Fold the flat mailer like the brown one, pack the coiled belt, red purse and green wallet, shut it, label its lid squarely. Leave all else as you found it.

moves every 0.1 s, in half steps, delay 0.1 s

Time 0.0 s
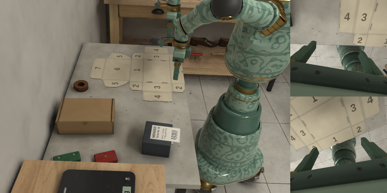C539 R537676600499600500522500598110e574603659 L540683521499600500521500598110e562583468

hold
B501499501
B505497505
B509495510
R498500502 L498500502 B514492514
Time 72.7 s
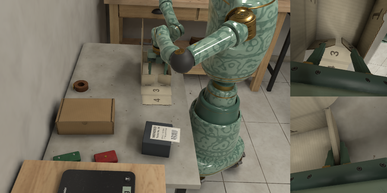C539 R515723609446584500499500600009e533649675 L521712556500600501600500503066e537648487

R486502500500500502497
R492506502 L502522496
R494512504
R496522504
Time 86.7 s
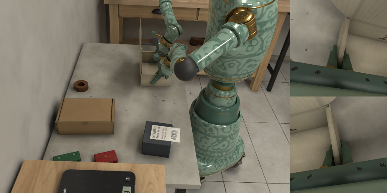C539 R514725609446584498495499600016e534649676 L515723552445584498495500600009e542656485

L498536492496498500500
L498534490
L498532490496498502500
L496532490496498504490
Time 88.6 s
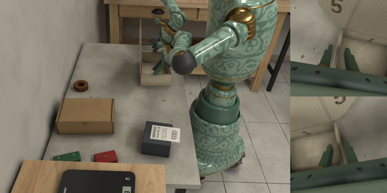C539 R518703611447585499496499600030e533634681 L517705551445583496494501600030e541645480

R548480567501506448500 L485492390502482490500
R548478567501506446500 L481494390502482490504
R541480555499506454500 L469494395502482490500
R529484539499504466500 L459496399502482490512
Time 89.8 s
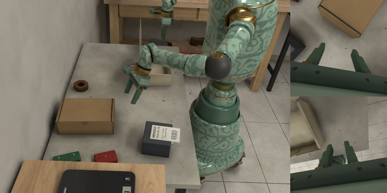C539 R530697629494600500502500600030e544625698 L484701487468593485456499590068e561635460

L442498437502486494500
L457498455502490496500
L477500477
hold
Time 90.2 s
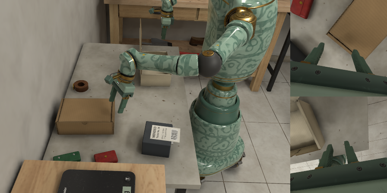C539 R530697629494600500502500600030e544625698 L473701474474595484448499585072e555635464

hold
hold
hold
hold
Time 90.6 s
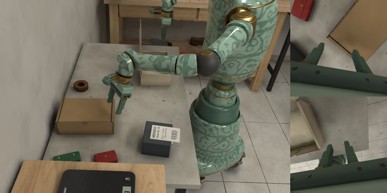C539 R530697629494600500502500600030e544625698 L473701474473595484448500585072e555635464

R502500502 L502500500
R504500502
hold
L502498500
hold
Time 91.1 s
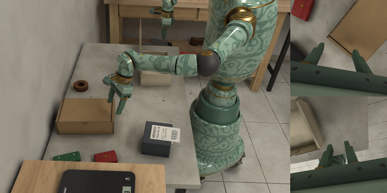C539 R531697629494600500502500600030e544625698 L473701474473595484448500585072e555635464

hold
B500502499
B500507497
B501515494
B501524491
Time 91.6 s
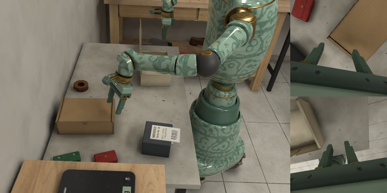C539 R531697627494600500503500600030e545625696 L472701473473595484449500586072e554635462

B501533488
R502498498 B502539486
B502545483
B503549481
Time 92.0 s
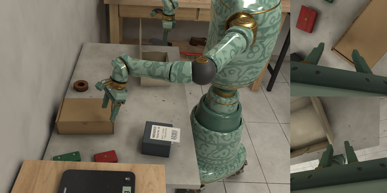C539 R532697614494600501507500600030e549625682 L465701462472595485453500588072e547635448

B503553480
B503554479
B503555479
B503554480
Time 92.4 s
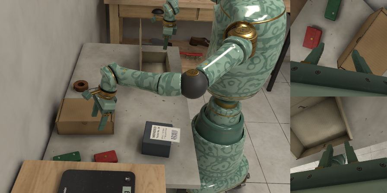C539 R531697595494600501514500599030e553625663 L456701448472595487458500591072e537635429

B503553480
B502548481
B502542484
B502536487
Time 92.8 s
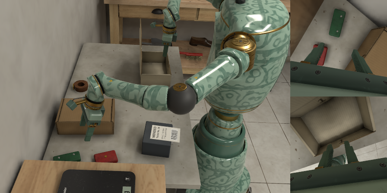C539 R530697578494600502519499598030e556625645 L446701436471595489464500593072e526635412

B501529489
B501522492
L502498502 B501514495
hold
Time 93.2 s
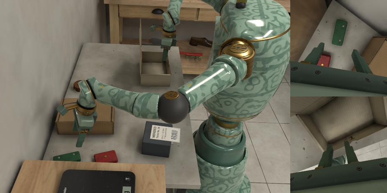C539 R529697571494600502522499598030e556625636 L441701430471595490466500594072e520635405

hold
hold
hold
hold
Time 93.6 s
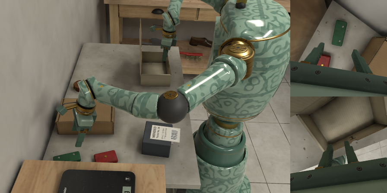C539 R529697571494600502522500598030e556625636 L441701431471595489466500594072e520635405

hold
hold
R511508483 L493514497500500500503
R520514463 L484534493
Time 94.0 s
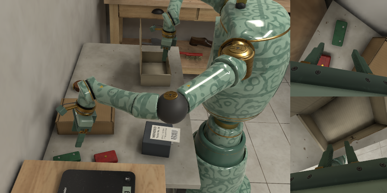C539 R530697570494600502522500598030e555625635 L441702431471595489466500594075e520636405

R530510442 L475552491
R536502432 L469562491
R534490441 L469564491
R525484455 L472562492500500502500
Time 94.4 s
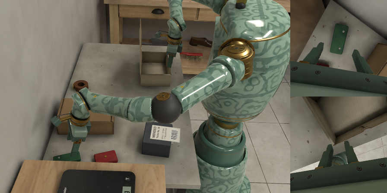C539 R537698556494600502522499598030e545624625 L434715428471595489466500594075e516642412

R515488476 L478556493
L484546493
L489530496
L494518499500500502461
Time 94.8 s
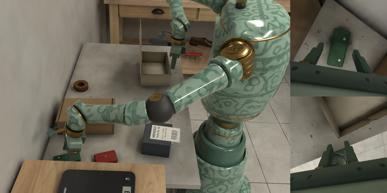C539 R538697553494600502522500598030e543623622 L430726427471595489466500594075e513648419

R500500500
hold
hold
L500496500
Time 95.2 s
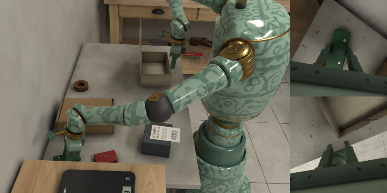C539 R538697553494600501522500598030e543623622 L430727427470595490466500594041e513649419

L500486500
L502472500500500500493
L511452504500500500504
L522434505
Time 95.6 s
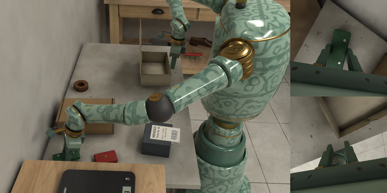C539 R538697553494600501522500598030e543623622 L431721427470595490466500594040e514646416

L524430505e514458464
L525440511500506498500
L542460538500528498500
L561476562502552500500
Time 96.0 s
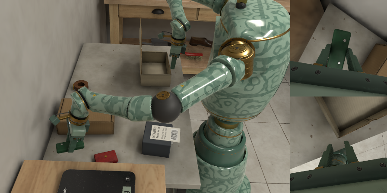C539 R538697553494600501522500598030e543623622 L437709432469595492475500597040e518639408

L574484571504562499500
L579484574503564497500
L579484576503566497500
L577484577503566497500
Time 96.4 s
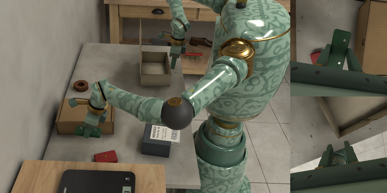C539 R538697553494600501522500598030e543623622 L454705448470595509523498597040e525638400

L579484576504566499500
L579486576503566497500
L579490576501566498500
L579492576502566498500e491496506
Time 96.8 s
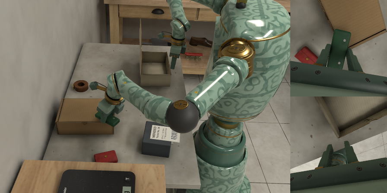C539 R538697553494600501522500598030e543623622 L470702465479595523566497575040e527638398

L580494578503566495500
L578494579501564496500
L577494577501564496500
L577496575501564496500
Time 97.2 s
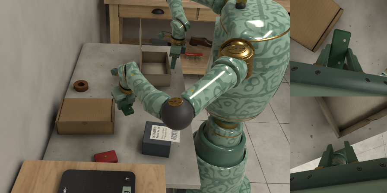C539 R538697553494600501522500598030e543623622 L487701482495595530594494534040e523638403

L577496575502564498500
L574496571502562498500
L563496559502552498500
L547496543502538498500
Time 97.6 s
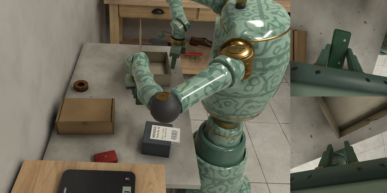C539 R538697553494600501522500598030e543623622 L503700498511595530599492489040e515641413

L525498521500520498500
hold
hold
L500498500502500500500
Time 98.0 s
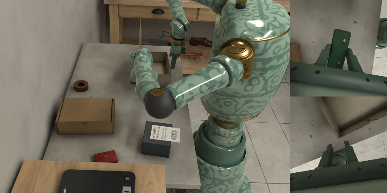C539 R538697553494600501522500598030e543623622 L506700501514595528598491480040e513641415

hold
hold
hold
B500500506
B500501516
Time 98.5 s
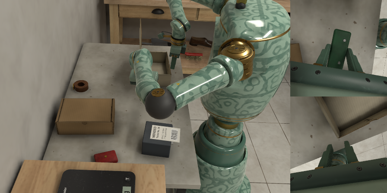C539 R538697553494600501522500598030e542623622 L506700501514595529598491480040e514641415

B501502526
B501503536
B501503546
B501504554
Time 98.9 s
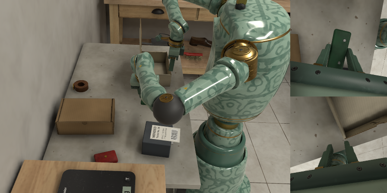C539 R534697546494600501513500599030e530623613 L507700490512595530599491489040e524641404

B501505562
B501505568
B501505572
B501505575
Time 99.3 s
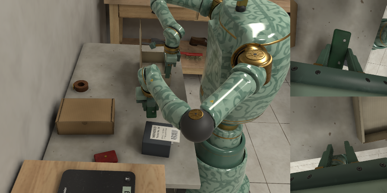C539 R528697528494600500493500600030e510623593 L512700469505595532599491509040e548641387

B501505577
B501506577
B501506575
B501505573
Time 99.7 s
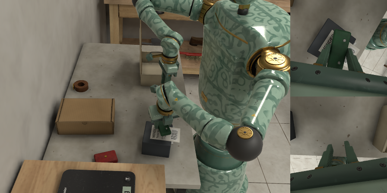C539 R526697510494600499472500596030e497623572 L522700448499595532595491529040e570641376

B501505568
B501504562
B501504554
B501503547
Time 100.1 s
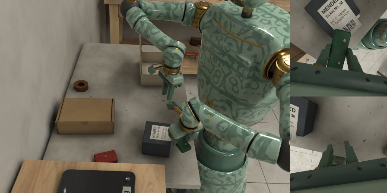C539 R528697488495600497451500587030e484623540 L539700428491595531586491551040e605641369

B501503537
B501502527
B500501516
hold
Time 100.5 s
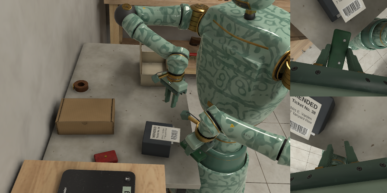C539 R530697479495600497442500582030e482623528 L548700420488595530580491559040e617641368

hold
hold
hold
hold
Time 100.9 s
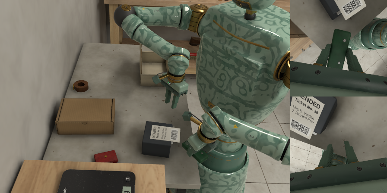C539 R530697479495600497442500581030e482623528 L548700420488595530580491560040e617641368

hold
R478502517499502502500
R452504532499506502500
R426504548499508502500
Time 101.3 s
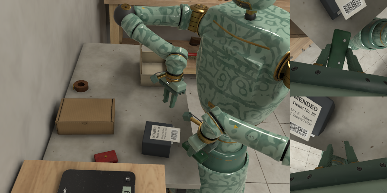C539 R525697482494600496444500583030e480624535 L548700420488595530580491560040e617641368

R412506558498510503500
R407508562497512505500
R403506564498512506500
R402506565498510506500
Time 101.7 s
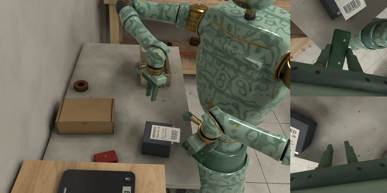C539 R504699496492600495451500587030e483626563 L548700420488595530580491560040e617641368

R402508563499510504500
R404508562499512504500
R404506562498512506513
R402506563498512506500
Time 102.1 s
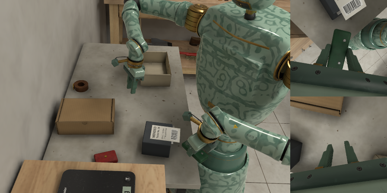C539 R483701510488599494458500591043e491628583 L548700420488595530580491560040e617641368

R402508563499512504516
R402510563499512504500
R403508561498510506515
R404508562498510506500
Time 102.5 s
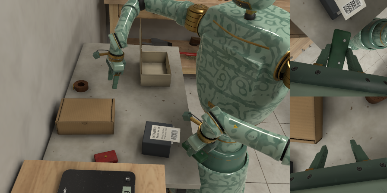C539 R461703524485599494466500594074e497630591 L548700420488595530580491560040e617641368

R404508562498512506515
R402508563498512506500
R403510561498512506512
R410518554499510504500
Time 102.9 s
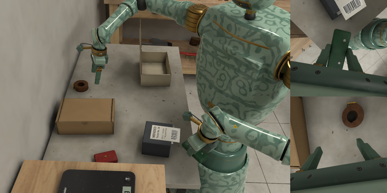C539 R439705538481598494474501597101e498631592 L548700420488595530580491560040e617641368

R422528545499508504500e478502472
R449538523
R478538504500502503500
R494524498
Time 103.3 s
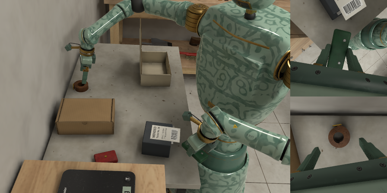C539 R428713545480598495478500598101e494632587 L548700420488595530580491560040e617641368

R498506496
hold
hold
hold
